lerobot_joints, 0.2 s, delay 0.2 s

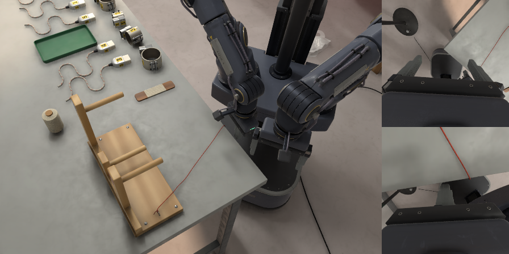R joints -13 30 20 120 -36 50 102, 345 -63 776, 0 0 -100, -67 -74 0, 0. L joints -26 33 1 73 -18 83 31, 495 63 946, 0 0 -100, 0 -100 0, 110. Torso joints 362. Camera 1002 17 1708, -55 -21 -81, -37 93 1
{"right_j1.pos": -12.9, "right_j2.pos": 29.5, "right_j3.pos": 20.1, "right_j4.pos": 119.7, "right_j5.pos": -36.5, "right_j6.pos": 49.7, "right_j7.pos": 101.7, "right_grip.pos": 0, "left_j1.pos": -26.2, "left_j2.pos": 33.4, "left_j3.pos": 0.9, "left_j4.pos": 73.2, "left_j5.pos": -18.5, "left_j6.pos": 83.2, "left_j7.pos": 30.8, "left_grip.pos": 100, "t1.pos": 362.4}

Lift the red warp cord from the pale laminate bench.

{"right_j1.pos": -16.1, "right_j2.pos": 29.0, "right_j3.pos": 19.1, "right_j4.pos": 121.7, "right_j5.pos": -39.0, "right_j6.pos": 49.2, "right_j7.pos": 105.8, "right_grip.pos": 31, "left_j1.pos": -26.2, "left_j2.pos": 33.3, "left_j3.pos": 0.9, "left_j4.pos": 73.2, "left_j5.pos": -18.5, "left_j6.pos": 83.2, "left_j7.pos": 30.8, "left_grip.pos": 100, "t1.pos": 362.4}
